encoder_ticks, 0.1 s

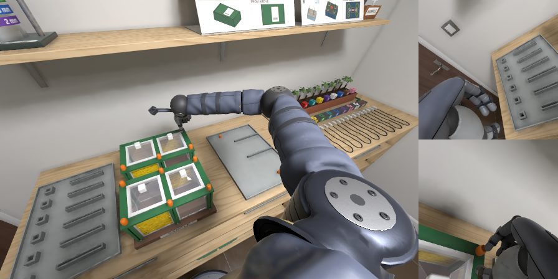R joints 86 48 -96 89 47 -70 82, 655 -308 221, 6 -2 -100, 87 -49 6, 14, tips 15 26 124, 15 67 125, 6 44 74, -10 40 66, -22 39 60. L joints 63 96 -50 131 78 -69 40, 416 372 352, 0 0 -100, -100 0 0, 18, tips 15 -30 124, 24 -63 125, 6 -64 126, -10 -40 66, -22 -39 59. Torso joints 838. Base. Head -38 44. Camera 110 -49 694, 57 -45 -69, -62 -78 0
3022,2591,955,3058,2580,1255,2978,14,15,26,124,15,67,125,6,44,74,-10,40,66,-22,39,60,2762,3138,1484,3543,2934,1265,2506,18,15,-30,124,24,-63,125,6,-64,126,-10,-40,66,-22,-39,59,838,0,0,2048,1610,2544

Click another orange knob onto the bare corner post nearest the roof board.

3013,2584,951,3040,2596,1260,2964,15,15,26,124,15,67,125,6,44,74,-10,40,65,-21,39,59,2763,3125,1489,3537,2930,1252,2508,18,15,-30,124,24,-63,125,6,-65,125,-10,-41,65,-21,-39,59,837,0,0,2048,1611,2544
